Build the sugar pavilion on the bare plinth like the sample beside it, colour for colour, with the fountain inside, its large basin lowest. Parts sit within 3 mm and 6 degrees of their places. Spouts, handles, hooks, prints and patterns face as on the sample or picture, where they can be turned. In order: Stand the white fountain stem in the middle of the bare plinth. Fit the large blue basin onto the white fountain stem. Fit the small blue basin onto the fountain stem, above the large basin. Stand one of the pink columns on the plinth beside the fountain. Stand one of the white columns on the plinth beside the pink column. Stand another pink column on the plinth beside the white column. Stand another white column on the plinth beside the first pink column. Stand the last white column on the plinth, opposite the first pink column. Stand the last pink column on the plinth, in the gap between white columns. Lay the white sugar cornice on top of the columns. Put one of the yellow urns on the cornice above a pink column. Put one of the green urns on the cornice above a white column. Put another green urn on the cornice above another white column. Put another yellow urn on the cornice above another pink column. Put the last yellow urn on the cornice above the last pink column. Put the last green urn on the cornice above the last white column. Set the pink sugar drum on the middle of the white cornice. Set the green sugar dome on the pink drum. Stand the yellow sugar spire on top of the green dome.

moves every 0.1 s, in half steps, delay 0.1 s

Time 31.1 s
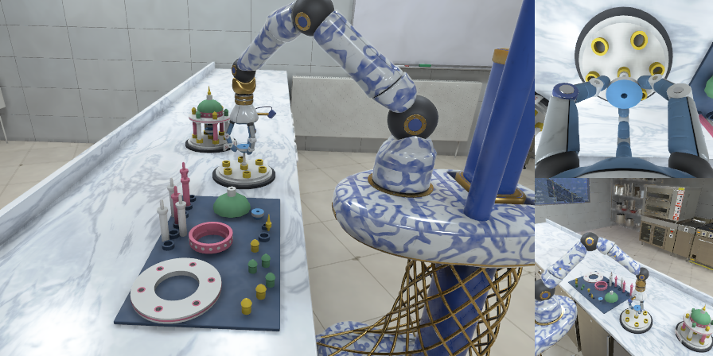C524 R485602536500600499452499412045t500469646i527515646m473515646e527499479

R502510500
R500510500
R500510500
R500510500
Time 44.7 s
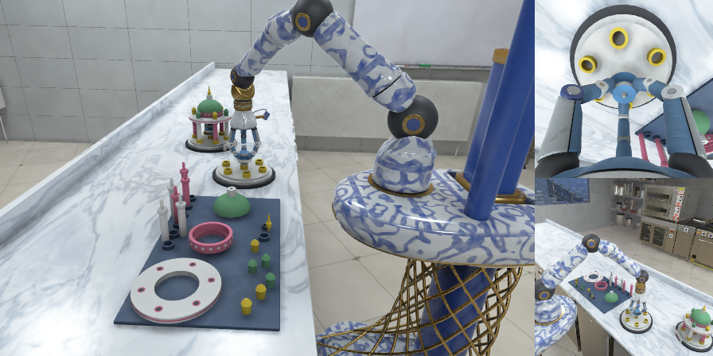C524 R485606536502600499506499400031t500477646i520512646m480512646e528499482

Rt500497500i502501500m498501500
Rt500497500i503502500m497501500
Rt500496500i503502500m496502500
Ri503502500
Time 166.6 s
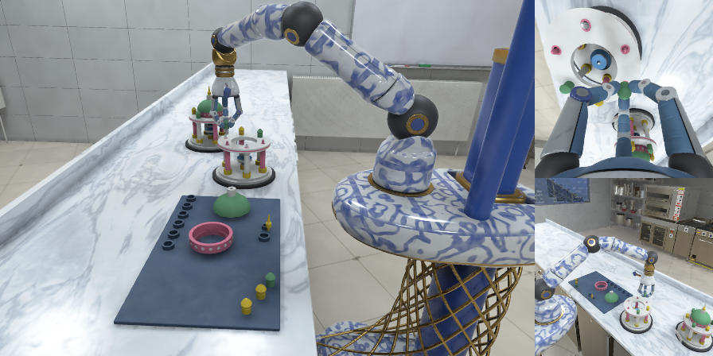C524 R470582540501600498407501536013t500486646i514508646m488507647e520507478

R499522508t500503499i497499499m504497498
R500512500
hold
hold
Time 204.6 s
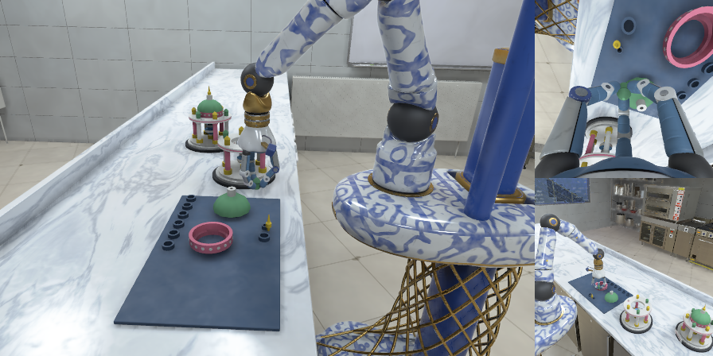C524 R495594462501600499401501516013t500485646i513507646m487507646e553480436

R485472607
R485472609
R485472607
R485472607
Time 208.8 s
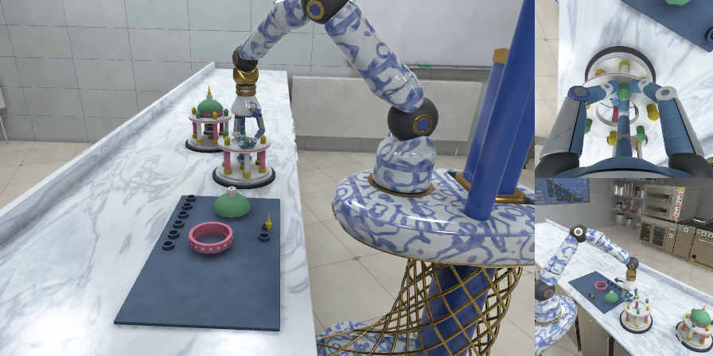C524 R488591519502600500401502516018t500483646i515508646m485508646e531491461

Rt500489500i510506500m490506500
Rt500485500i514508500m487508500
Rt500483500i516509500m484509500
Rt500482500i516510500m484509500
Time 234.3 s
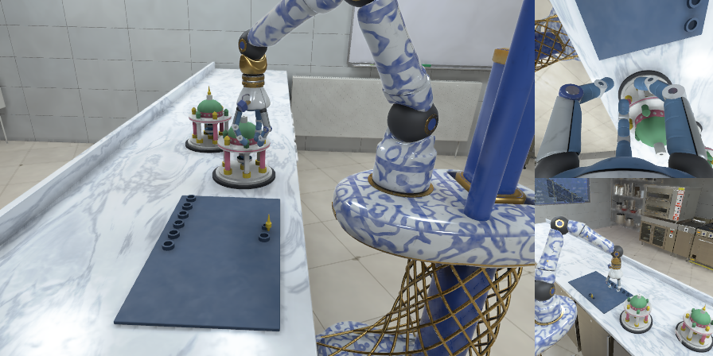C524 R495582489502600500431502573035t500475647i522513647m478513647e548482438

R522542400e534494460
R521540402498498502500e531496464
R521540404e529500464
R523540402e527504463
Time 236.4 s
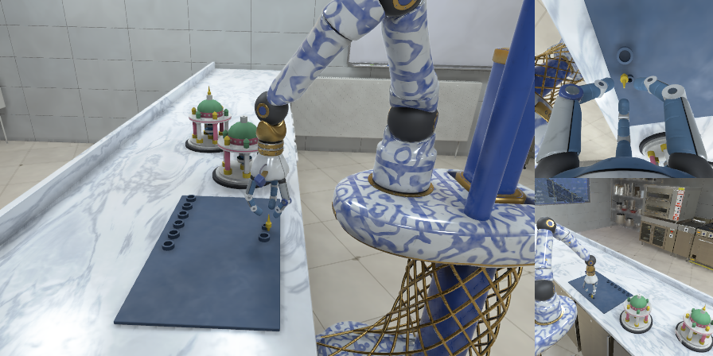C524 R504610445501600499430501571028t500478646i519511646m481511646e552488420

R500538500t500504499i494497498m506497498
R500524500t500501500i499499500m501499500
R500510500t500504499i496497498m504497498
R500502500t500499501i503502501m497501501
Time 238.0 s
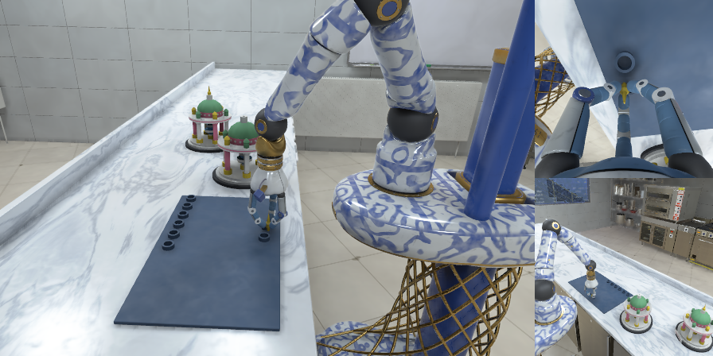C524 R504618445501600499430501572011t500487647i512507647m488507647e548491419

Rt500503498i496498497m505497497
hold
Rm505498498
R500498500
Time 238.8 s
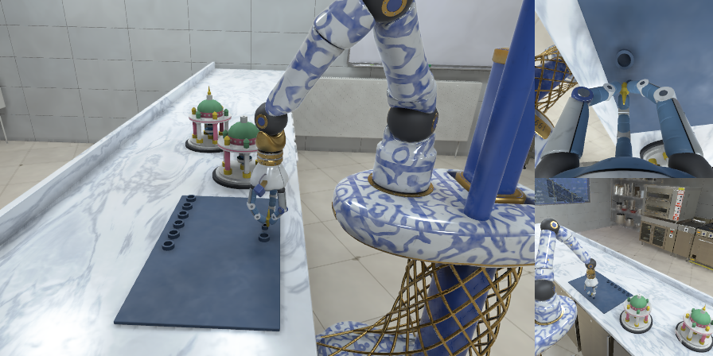C524 R504611446501600499430501572011t500487646i512507646m488507647e552488420

R489422551t500504498i495497498
R483430576m506497497
R479440592
R479448598i494497497
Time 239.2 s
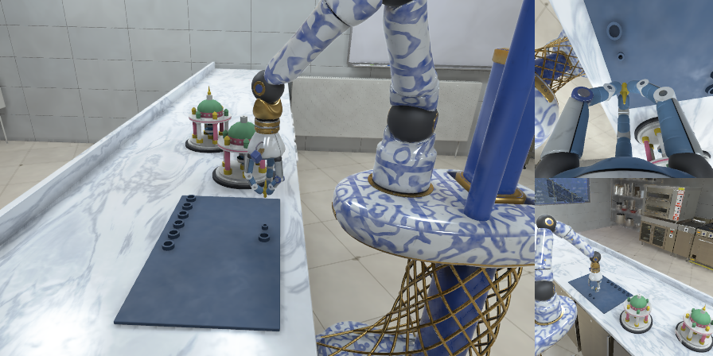C524 R501596460501600499430501571011t500487646i512507647m488507647e556482429

R478450602e477496535
R478450602e473500533
R478452600e471504534
R478452600e469506538
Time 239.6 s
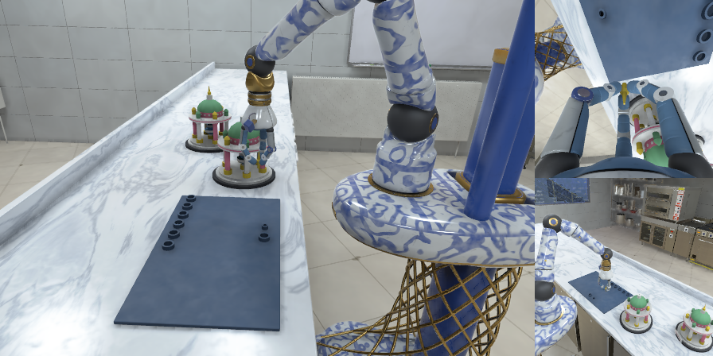C524 R496585482501600499430502571011t500487646i512507646m488507647e550481437

R478452600e466508540
R476452600e462510541
R478452600e460514545
R478452600e461518549
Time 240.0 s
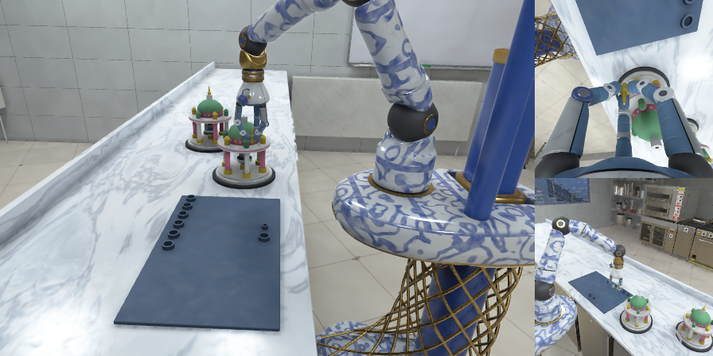C524 R492575503501600499430502571011t500487646i512507646m488507647e542484446

R478450600e460522555
R476452600
R479454596
R480460588
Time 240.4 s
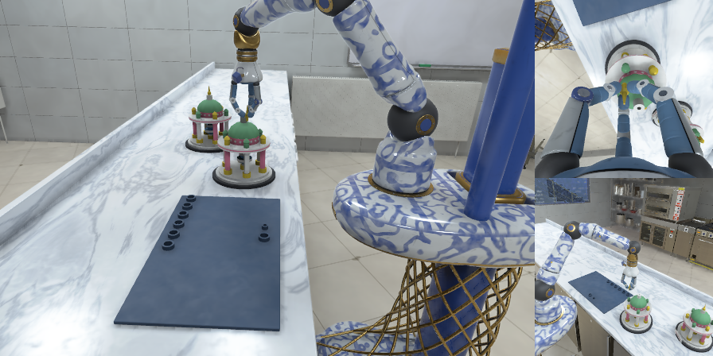C524 R487565524501600499430502571011t500487646i512507646m488507647e534489459

R484484571
R489510551
R494522525
R499518508
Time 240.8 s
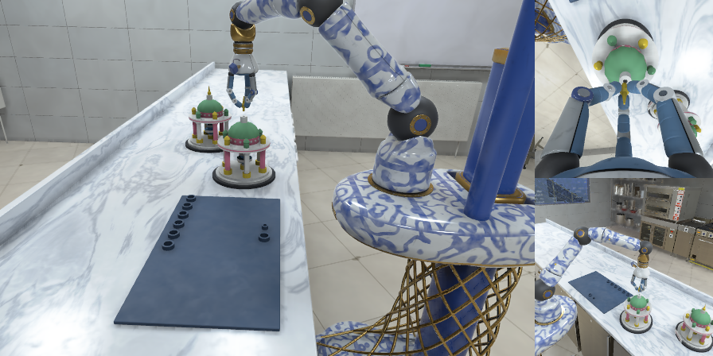C524 R485565535501600498430502571011t500487646i512507646m488507647e529494468

R500510500
hold
hold
hold
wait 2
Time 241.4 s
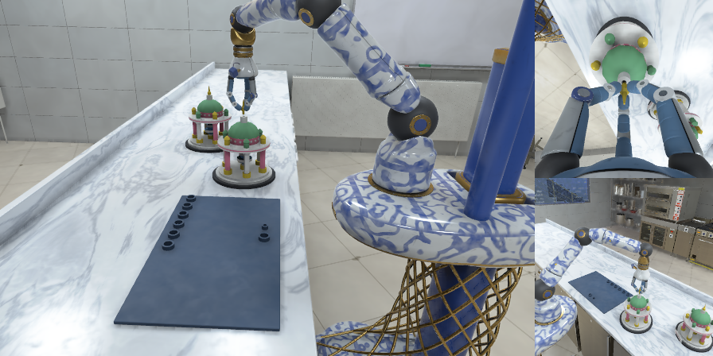C524 R485566535501600499430501571011t500487646i512507646m488507647e529494468

hold
R500502500
R502504500502500498500
R502506500
R500508500
R500510500
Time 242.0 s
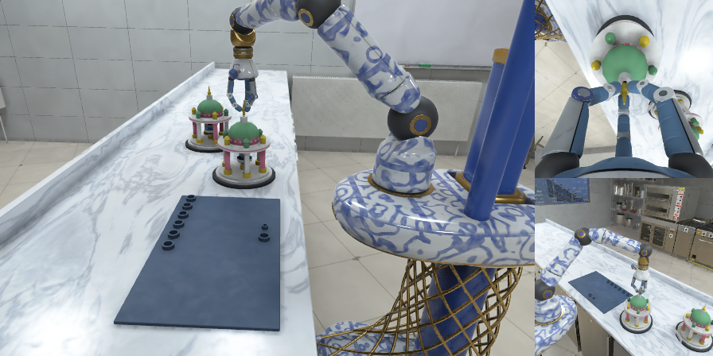C524 R485567536501600500430501571011t500487646i512507646m488507647e528494467

R500512500
R500512500
R500512500
R500508500502500500500
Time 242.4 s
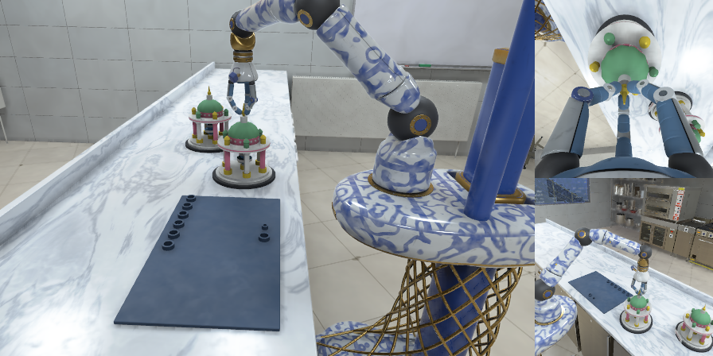C524 R485570536501600500430501571011t500487646i512507646m488507647e528495467

R500506500
hold
hold
hold
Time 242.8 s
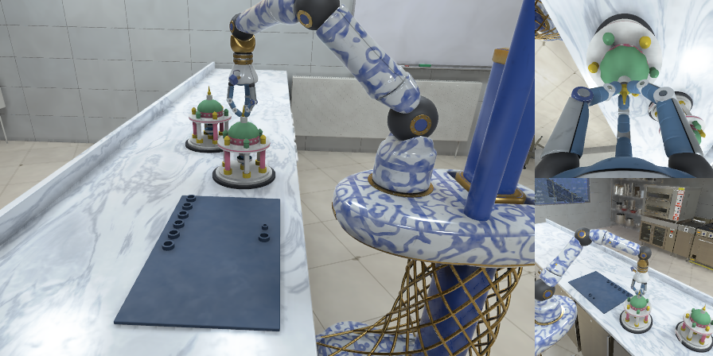C524 R485571536501600501430500571011t500487646i512507646m488507647e528495467

Rt500502499i498498499m503498499
Rt500499500i500499500m501500500
Ri501501500m499501500
Rt500499500i501501500m499501500
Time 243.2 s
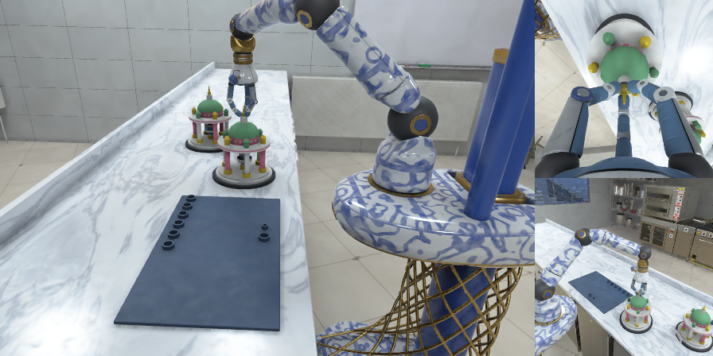C524 R485571536501600501430500571013t500486646i513507647m487507647e528495467

Rt500498500i502502500m498501500
Rt500497500i502502500m497501500
Rt500491500i507504500m493504500
Rt500491500i507504500m492505500
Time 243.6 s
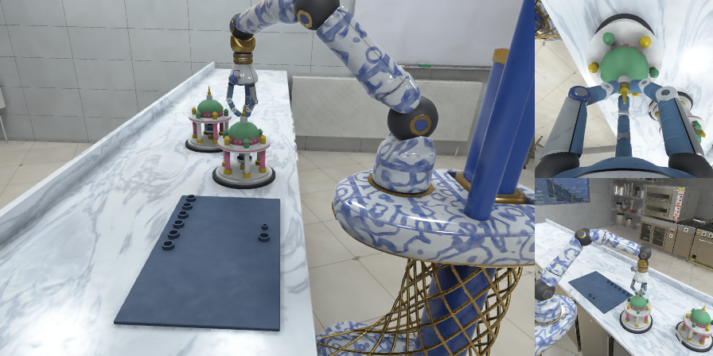C524 R485571536501600501430500571021t500482646i516509647m484509647e528495467

Rt500493500i506503500
hold
hold
hold
R500492500e496504497
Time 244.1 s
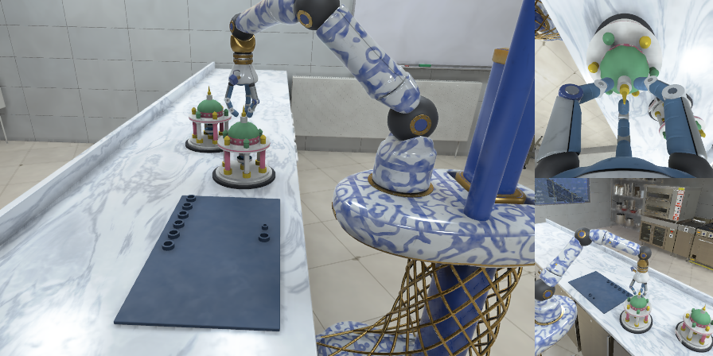C524 R485571536501600501430500571034t500475646i522512647m478513647e528495467

R500480500
R500462498
R502438500498500500500
R509422495
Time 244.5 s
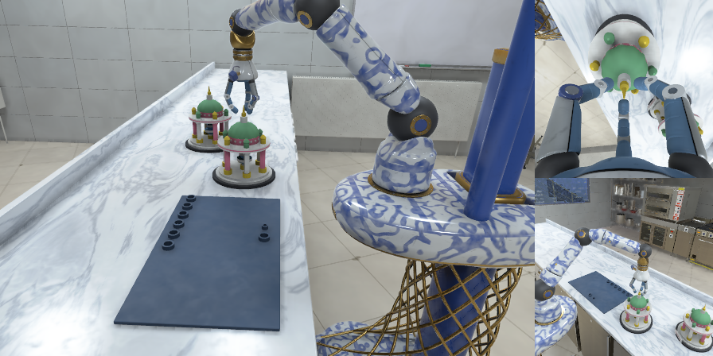C524 R485565535501600501430500571035t500475646i522512647m478513647e529493467

R523422483
R541438467
R558460458498500502500e554454459
R563480456
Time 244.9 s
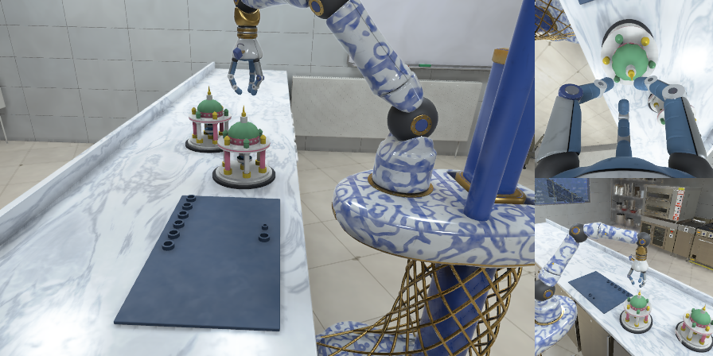C524 R491550531501600500430500571035t500475646i522512647m478513647e539485462

R556490459
R543494469
R527498479
R514500490
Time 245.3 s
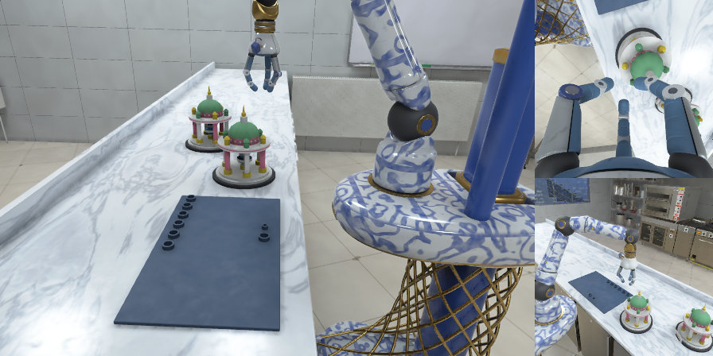C524 R502548523500600499430500571035t500475646i522512647m478513647e549479456

R506500497
hold
hold
hold
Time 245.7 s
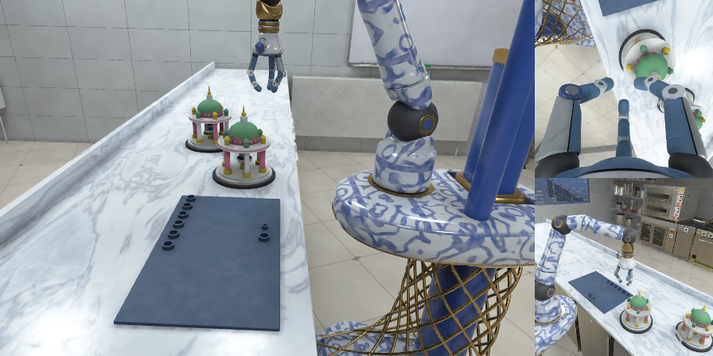C524 R503548522500600499430501571035t500475646i522512647m478513647e550478456

hold
hold
hold
hold
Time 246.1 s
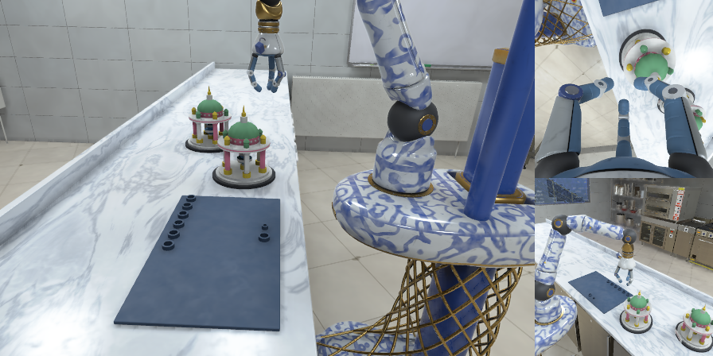C524 R503548522501600499430501571035t500475646i522512647m478513647e550478456

hold
hold
hold
hold
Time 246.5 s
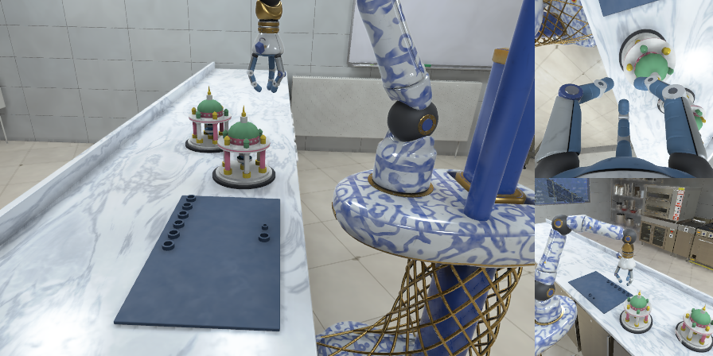C524 R503548522501600499430501571035t500475646i522512647m478513647e550478456

done
